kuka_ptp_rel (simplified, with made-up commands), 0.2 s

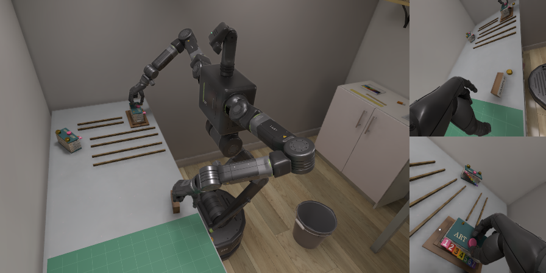R joints 26 107 -56 117 67 -23 35, 342 -479 931, -1 1 -100, 100 -1 -1, 21, tips 15 28 124, 24 63 126, 6 64 125, -10 40 66, -21 39 59. L joints 43 100 -59 118 115 -42 -44, 327 377 967, 0 0 -100, -64 77 0, 52, tips 15 -1 124, 15 -93 125, 6 -44 74, -9 -40 66, -21 -39 60. Torso joints 337. Base. Camera 567 1019 1811, -34 -72 -61, -92 39 6

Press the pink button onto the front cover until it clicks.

R: GRIP(12.6)
R: SET_thumb({thumb_x 0.1, thumb_y 3.2, thumb_z 0.0})
R: SET_index({index_x 0.0, index_y -4.1, index_z 0.8})
R: SET_middle({middle_x 0.0, middle_y -4.3, middle_z 0.0})
L: GRIP(52.5)
